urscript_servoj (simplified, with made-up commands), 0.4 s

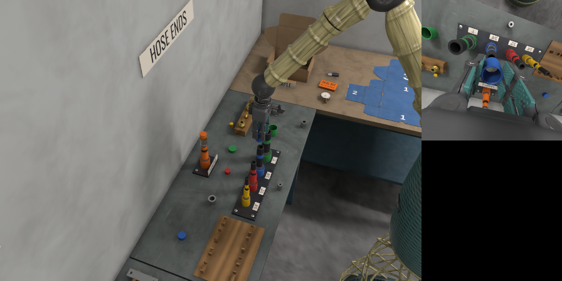R joints 149 12 2 112 -17 -38 17, 685 -284 267, -1 0 -100, 15 99 0, 35. Torso joints 713. Base. Camera 555 839 1388, 20 -66 -72, -97 -25 -4
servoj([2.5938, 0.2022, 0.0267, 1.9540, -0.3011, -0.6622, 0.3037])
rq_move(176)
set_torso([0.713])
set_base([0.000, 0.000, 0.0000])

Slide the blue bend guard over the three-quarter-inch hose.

servoj([2.5718, 0.2024, 0.0223, 1.9611, -0.3043, -0.6310, 0.3038])
rq_move(255)
set_base([0.000, 0.000, 0.0005])
